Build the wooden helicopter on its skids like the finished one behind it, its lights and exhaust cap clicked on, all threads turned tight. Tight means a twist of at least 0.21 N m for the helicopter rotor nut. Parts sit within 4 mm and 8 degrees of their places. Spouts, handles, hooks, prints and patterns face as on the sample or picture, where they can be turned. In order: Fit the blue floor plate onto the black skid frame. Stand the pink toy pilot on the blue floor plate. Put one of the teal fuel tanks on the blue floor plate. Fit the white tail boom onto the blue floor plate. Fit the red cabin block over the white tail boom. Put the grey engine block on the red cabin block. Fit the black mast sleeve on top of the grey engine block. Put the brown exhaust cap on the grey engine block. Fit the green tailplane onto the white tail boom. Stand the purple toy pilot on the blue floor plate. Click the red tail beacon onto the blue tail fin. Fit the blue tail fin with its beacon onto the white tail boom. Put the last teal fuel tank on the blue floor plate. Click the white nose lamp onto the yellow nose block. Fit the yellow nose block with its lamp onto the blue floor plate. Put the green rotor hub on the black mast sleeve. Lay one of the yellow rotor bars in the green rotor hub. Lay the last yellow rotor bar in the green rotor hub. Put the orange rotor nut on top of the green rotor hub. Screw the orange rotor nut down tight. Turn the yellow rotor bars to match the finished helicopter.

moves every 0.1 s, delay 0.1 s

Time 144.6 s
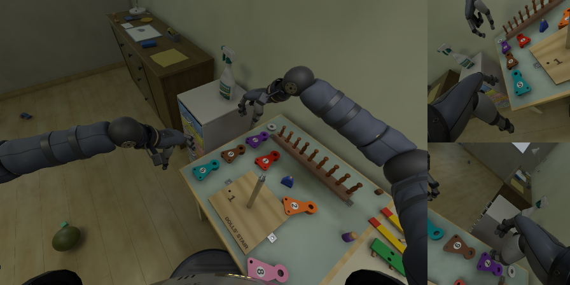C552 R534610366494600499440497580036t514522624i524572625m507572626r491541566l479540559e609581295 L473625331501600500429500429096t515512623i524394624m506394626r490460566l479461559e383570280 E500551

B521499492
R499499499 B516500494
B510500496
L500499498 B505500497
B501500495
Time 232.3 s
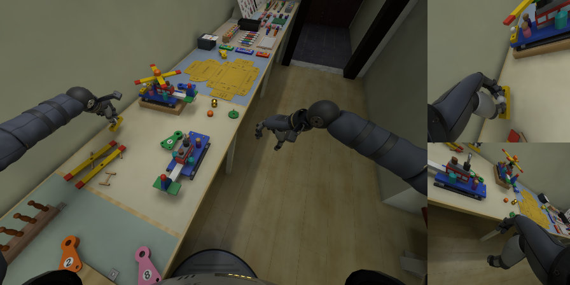C552 R553625350500600500433500574062t515508624i524585626m506585626r490541566l479540559e626580277 L392633385500600501531501405013t515468624i523440625m506440625r490458558l478459552e385571283 E500552

L530475468500517500500t501487496i499506498m500505498r500499499l500499499
L531477466500518499500t501486496i499507498m500506498r500499498
L531478465499519499500t501488496
L531478466499519500500t501489497
L532478467499518500500t500491497i499506498m499505498l501500499
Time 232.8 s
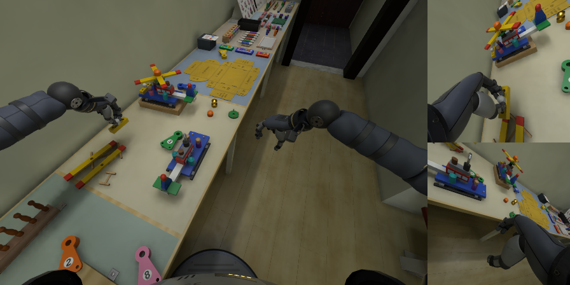C552 R553625350500600500433500574062t515508624i524585626m506585626r490541566l479540559e626580277 L408619368500600500500500400011t516466624i524440625m507440625r490457557l478458552e375565270 E500552

L532478467499518499500t500492498
L531478466499518499500t500493498i499505498m500504498
L528479468500517499500
L525481473500516499500t501493498i499504499m500503499
L519486480499512500500t501491498
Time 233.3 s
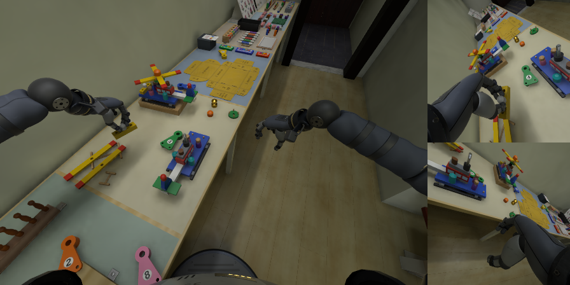C552 R553625350500600500433500574062t515508624i524585626m506585626r490541566l479540559e626580277 L425607351500600501468500405012t515467624i523441625m506441625r490457556l478458551e371560262 E500552

L513491487499507500500t501490497i499505499m500504498
L507496493499504499500
Lt500493498i499505498m500504498
Lt500494499i500504499m500503499
L500500500t500495499
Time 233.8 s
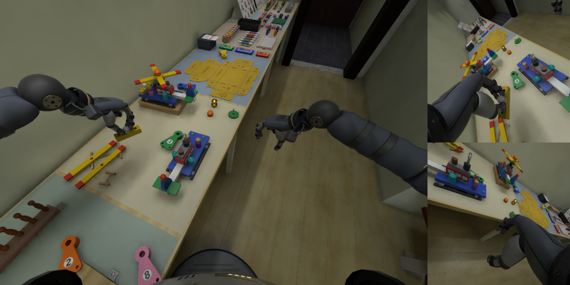C552 R553625350500600500433500574062t515508624i524585626m506585626r490541566l479540559e626580277 L431603344500600500456500410012t515467624i523440626m506440625r490457556l478458551e370559260 E500552

Lt501493498
Lt501495498i499503499l500500501
Lt500497499i499502499m500502499r500500501 B500500499
Lt500498499r500501503l501501502 B500500494
Lt500494499i499503499l501501502 B500500483
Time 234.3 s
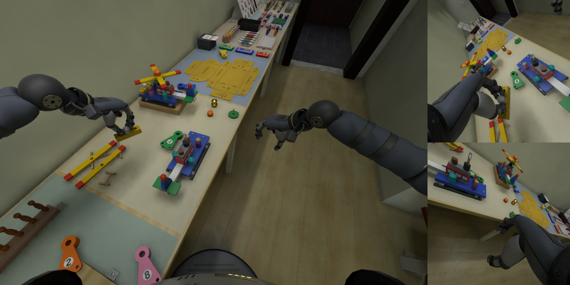C552 R553625350500600500433500574062t515508624i524585626m506585626r490541566l479540559e626580277 L431603344500600499456500410012t515468624i524440626m507440625r490457556l478458551e370559260 E500552

Lt501489497i499505498m500504498r500500501 B500500470
R502500500 L502499500t501486496i499506498m499505498r500499499l500500499 B500500458
Lt501488496r500499498l500499498 B500500449
L502499501r500499498 B500500440
R501500499 Lt501490497m500505498r500499498 B500500433
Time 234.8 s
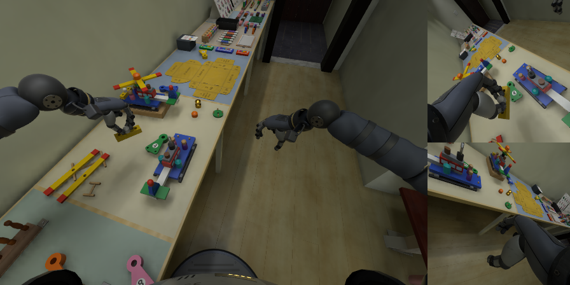C552 R553625350500600500433500574062t515508624i524585626m506585626r490541566l479540559e626580276 L431603344500600499456500410011t515467624i524440625m506440625r490458558l478459552e370559260 E500552

B500500428
B500500425
B500500423
B500500423
B500500426
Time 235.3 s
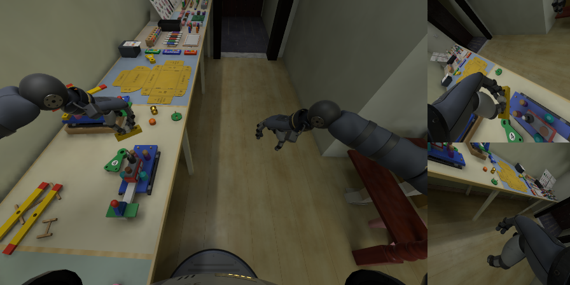C552 R553625350500600500433500574062t515508624i524585626m506585626r490541566l479540559e627580276 L432603344500600499456500410011t515467624i524440625m506440625r490457556l478458551e370559260 E500552

B500500430
B500500437
B500500445
B500500454
L499500499501500500500 B500500465
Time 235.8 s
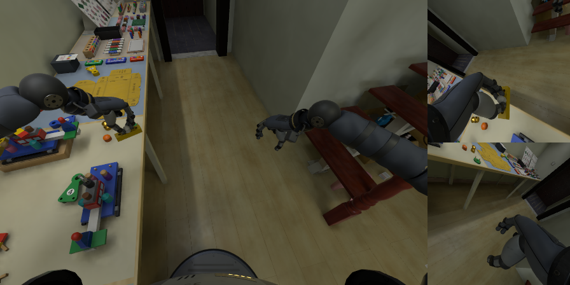C552 R553625350500600500433500574062t515508624i524585626m506585626r490541566l479540559e627580274 L431603344500600499456499410011t515467624i524440625m506440625r490457556l478458551e371559263 E500552

R499500500 B500500477
B500500489
R498500500 L498500499 B504500497
B512500501
R499500502 B523500501
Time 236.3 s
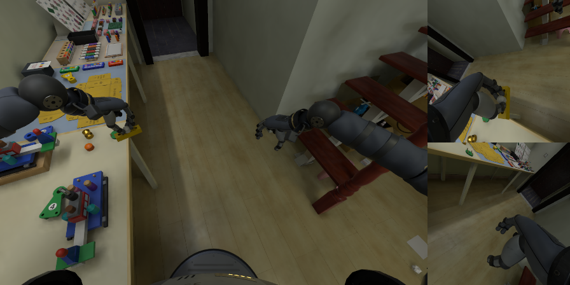C552 R553625350500600501433499574062t515508624i524585626m506585626r490541566l479540559e626580277 L431603344500600500456500410011t515467624i524440625m506440625r490457556l478458551e370559260 E500552

B534500501
B543500501
B551500500
B558500500
B563500500
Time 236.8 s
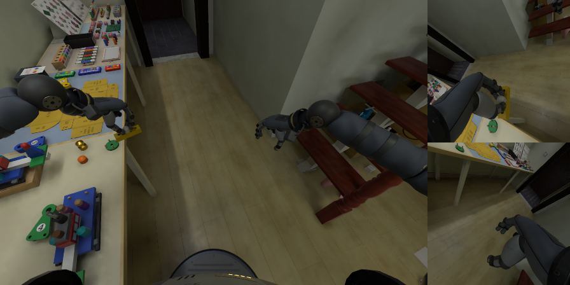C552 R553625350500600501433500574062t515508624i524585626m506585626r490541566l479540559e626580280 L431603344500600500456500410011t515467624i524440625m506440625r490457556l478458551e370559263 E500552

B566500500
B566500500
B565500501
B563500501
B559500500
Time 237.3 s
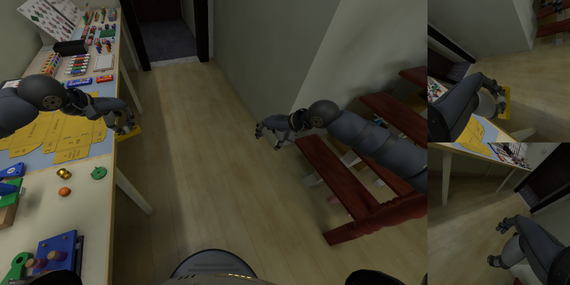C552 R553625350500600500433500574062t515508624i524585626m506585626r490541566l479540559e626580276 L431603344500600500456500410011t515467624i524440625m506440625r490457556l478458551e370559259 E500551

B552500500
B544500500
B534500500
B524500500
B513500500
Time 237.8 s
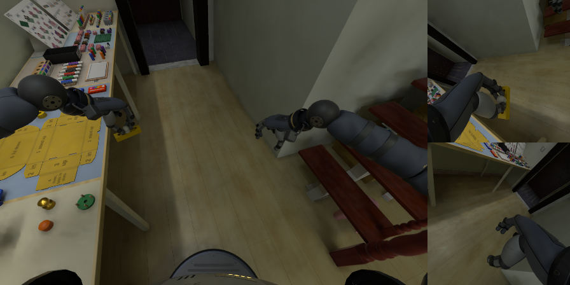C552 R553625350500600500433500574062t515508624i524585626m506585626r490541566l479540559e626580276 L431603344500600500456500410011t515467624i524440625m506440625r490457556l478458551e370559259 E500551

B504500503
B500500514
L500499498 B500500530
L498500499 B500500546
R497500501 B500500558
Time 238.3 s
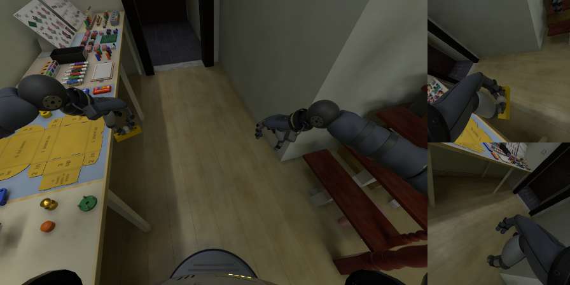C552 R553625350500600501433499574062t515508624i524585626m506585626r490541566l479540559e625580280 L431603344500600500456500410011t515467624i524440625m506440625r490457556l478458551e369559257 E500552

B500500566
R499499499500499500500 L499500499 B500500569
B500500567
B500500561
B500500552
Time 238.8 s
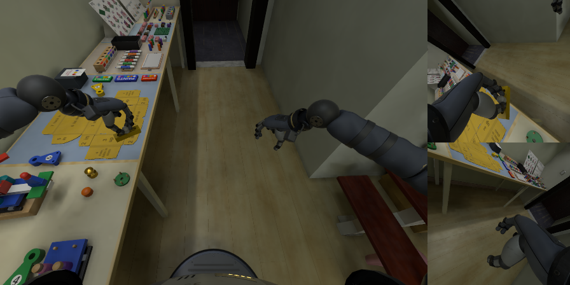C552 R552625350500600500432500574062t515508624i524585626m506585626r490541566l479540559e626580277 L431603344500600500456500410011t515467624i524440625m506440625r490457556l478458551e370559259 E500552

B500500539
R501500500 L502499500 B500500522
R502500500
R503501499500501500500 L503499501 B500500500
B500500501
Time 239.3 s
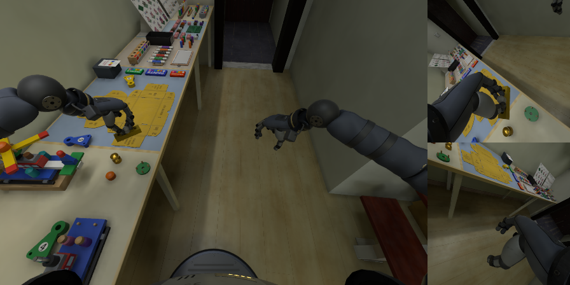C552 R553625350500600500432500574062t515508624i524585626m506585626r490541566l479540559e626580277 L431603344500600500456500410011t515467624i524440625m506440625r490457556l478458551e370559260 E500552

R500500500 B500500503
B500500504
B500500505
B500500506
B500500507
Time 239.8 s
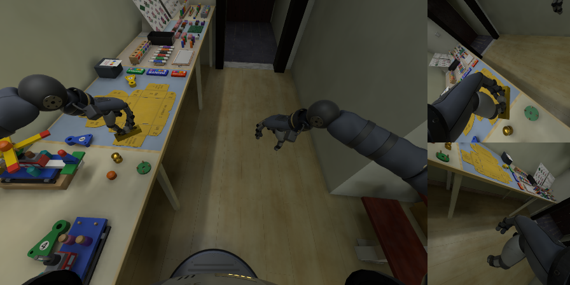C552 R553625350500600500433500574062t515508624i524585626m506585626r490541566l479540559e626580277 L431603344500600500456500410011t515467624i524440625m506440625r490457556l478458551e370559260 E500552

B500500508
B500500509
B500500510
B500500511
B500500512
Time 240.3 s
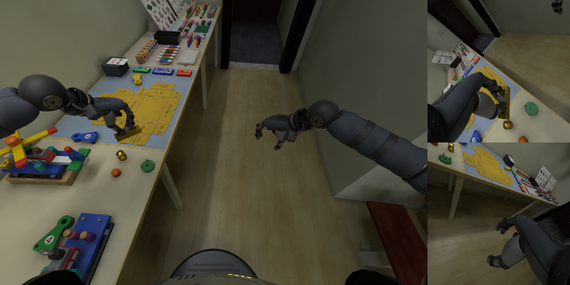C552 R553625350500600500433500574062t515508624i524585626m506585626r490541566l479540559e626580277 L431603344500600500456500410011t515467624i524440625m506440625r490457556l478458551e370559259 E500552

B500500512
B500500513
B500500513
B500500514
B500500515
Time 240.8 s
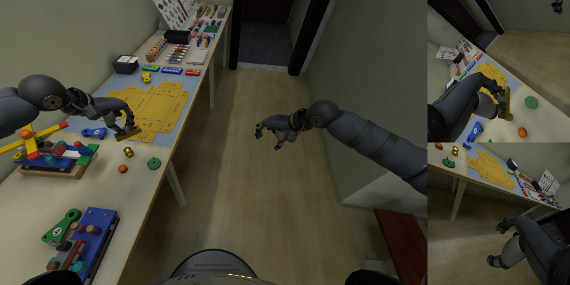C552 R553625350500600500433500574062t515508624i524585626m506585626r490541566l479540559e626580277 L431603344500600500456500410011t515467624i524440625m506440625r490457556l478458551e370559259 E500552

B500500516
B500500516
B500500516
B500500517
B500500517
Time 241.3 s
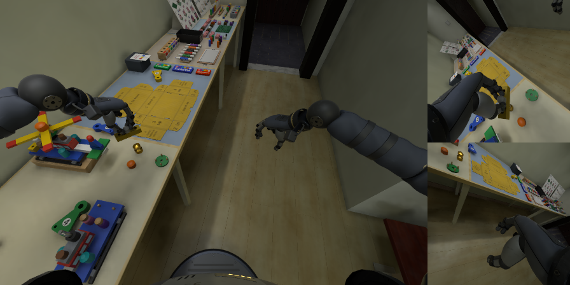C552 R553625350500600500433500574062t515508624i524585626m506585626r490541566l479540559e626580278 L431603344500600500456500410011t515467624i524440625m506440625r490457556l478458551e370559259 E500552

B500500518
B500500518
B500500518
B500500518
B500500518
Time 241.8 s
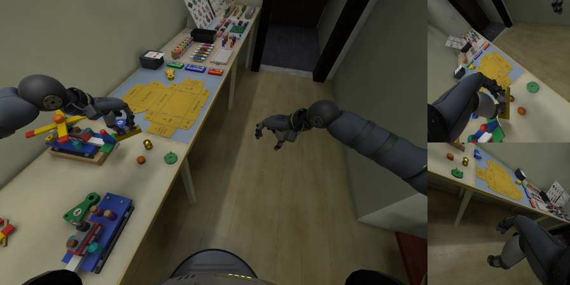C552 R553625350500600500433500574062t515508624i524585626m506585626r490541566l479540559e626580278 L431603344500600500456500410011t515467624i524440625m506440625r490457556l478458551e370559259 E500552

B500500518
B500500518
B500500518
Lt500491497i499507497 B500500517
B500500517
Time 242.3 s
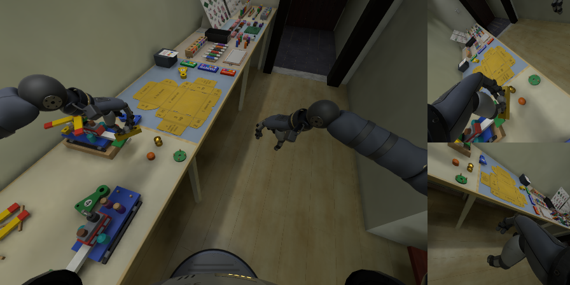C552 R553625350500600500433500574062t515508624i524585626m506585626r490541566l479540559e626580277 L431603344500600500456500410011t515467624i524440625m506440625r490457556l478458551e370559259 E500552

B500500517
Lt501486496i498507498m500506498 B500500517
Lt502484495i498508497m500507497 B500500516
B500500516
Lt502486495 B500500515
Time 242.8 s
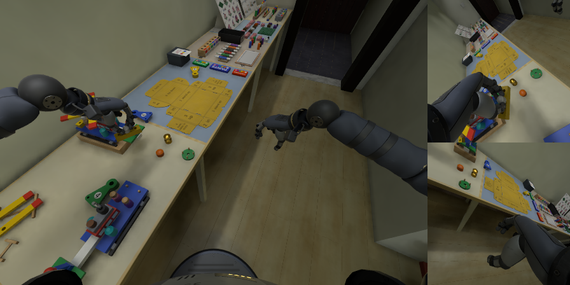C552 R553625350500600500433500574062t515508624i524585626m506585626r490541566l479540559e626580277 L431603344500600500456500410011t515467624i523441625m506441625r490457556l478458551e370559259 E500552

Lt502487496m500506497 B500500514
B500500514
Lt502485496i499508498 B500500514
B500500513
B500500511
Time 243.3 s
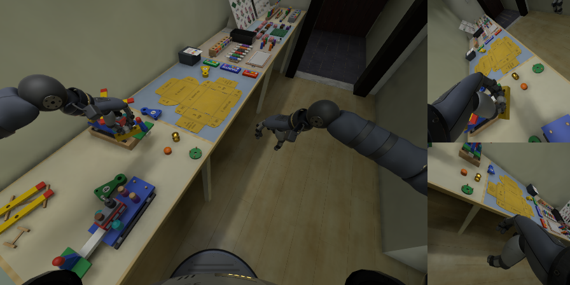C552 R553625350500600500433500574062t515508624i524585626m506585626r490541566l479540559e626580277 L431603344500600500456500410011t515467624i523441625m507441624r490457556l478458551e370559260 E500552

Lt501489496i498507497m499505498 B500500510
Lt501493498i499505498m500504499 B500500510
Lt501495499i499504499m500502500 B500500510
Lt501493498 B500500508
Lt501493498m500503499 B500500507
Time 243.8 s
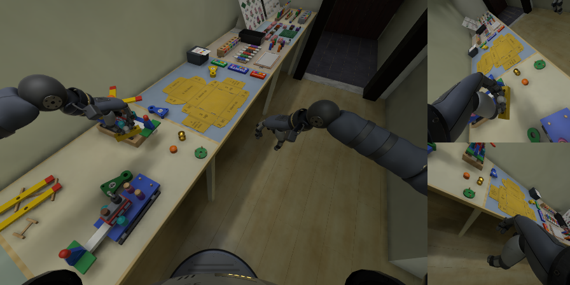C552 R553625350500600500433500574062t515508624i524585626m506585626r490541566l479540559e626580277 L431603344500600500456500410012t515468624i524441625m507440625r490457556l478458551e370559260 E500552

Lt501495499i499503499m500502499 B500500506
Lt501497499r500501501 B500500506
Lt500497499i500502499r500501502l501501501 B500500504
Lt500497499m500501499l501501502 B500500503
Lt500494498i500503499m500502499r500501502 B500500502
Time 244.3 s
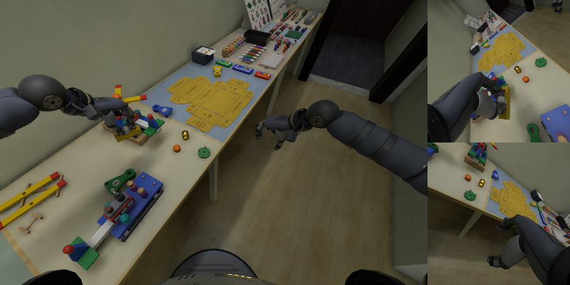C552 R553625350500600500433500574062t515508624i524585626m506585626r490541566l479540559e626580277 L431603344500600500456500410013t515469624i523441625m507440625r490458557l478458551e370559260 E500552

Lt501490498i499504499m500503499r499500500
Lt501487496i499506498m499505498r500499499l500499499 B500500504
Lt502486496i498507498m499506498r500499498 B500500514
Lt501489497r500499498 B500500529
R498499500 L498500499t501491498i499506498m500505498l500500499 B500500543
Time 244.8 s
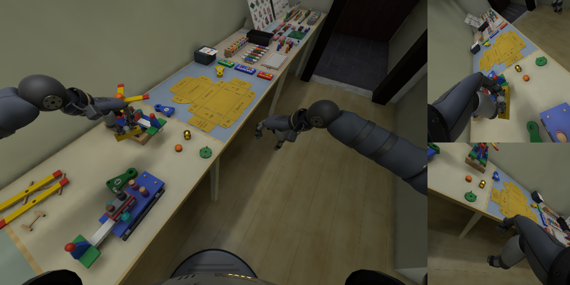C552 R553625350500600500433500574062t515508624i524585626m506585626r490541566l479540559e625580278 L431603344500600500456500410011t515467624i524440625m506440625r490457557l478458552e369559258 E500552

Lt501492498m500504498 B500500555
R498499500500499500500 L498500499t501493498i499504498m500503498r500500499 B500500564
R499500500 L499500499t501495499i499503499m500502499 B500500570
Lt500497499i499502499m500501499r500500501l501500501 B500500572
Lt500494498i500503499m500502499 B500500570
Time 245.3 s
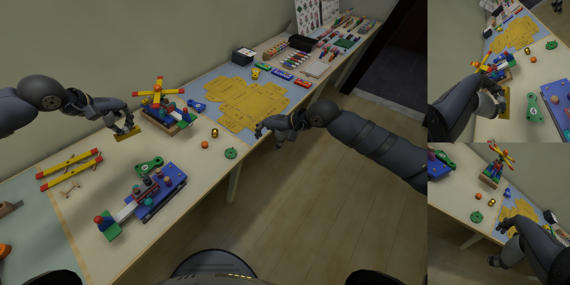C552 R552625350500600500432500574062t515508624i524585626m506585626r490541566l479540559e626580277 L431603344500600500456500410012t515468624i523440625m506441625r490457556l478458551e370559259 E500552

Lt500493498 B500500566
Lt501490497i499505499m500503499 B500500558
Lt501487496i499507498m500506498r500500499l500500499 B500500548
Lt502486496 B500500535
R501500499 Lt501487496 B500500520
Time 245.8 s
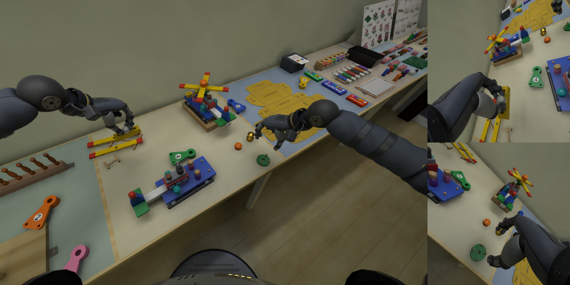C552 R552625350500600500432500574062t515508624i524585626m506585626r490541566l479540559e626580278 L431603344500600500456500410011t515467624i524441625m506440625r490457557l478458552e370559258 E500552

R502500499 L502499501t501490497m500505498
R503500499500501500500 Lt501491497i498506498
R502500500 Lt501493498i498505498m500504498
L500500500r500499499
Lt501491498m500504499
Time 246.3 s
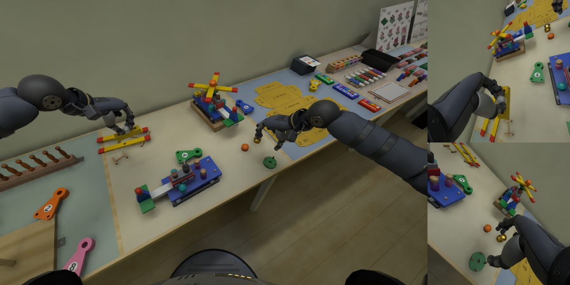C552 R553625350500600500433500574062t515508624i524585626m506585626r490541566l479540559e626580277 L431603344500600500456500410012t515467624i523441625m506441625r490457557l478458551e370559260 E500552

Lt501489497i499506499
Lt501487496i499506498m500505498
Lt501490497
Lt501493498i499505498m500504498
Lt500494499i500504499m499503499
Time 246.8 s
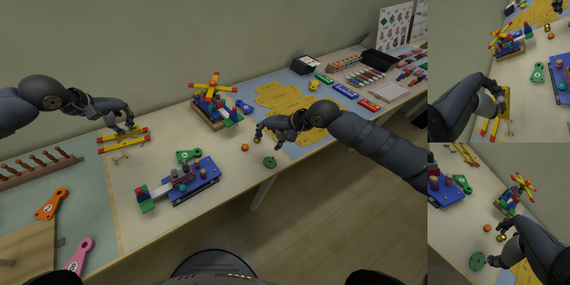C552 R553625350500600500433500574062t515508624i524585626m506585626r490541566l479540559e626580277 L431603344500600500456500410011t516467624i523441625m507441625r490456556l478458551e370559260 E500552

hold
R502502499 L503501500500502500500t500492498m500502499
R505507498 L509502499500506500500t500495498r500501501
R510514497 L517504497500511500500t501496499i499503499m500502499l500500501
R516521496500499500500 L526507496501517500500t501498499i499502499m500502499r500501502l501501502
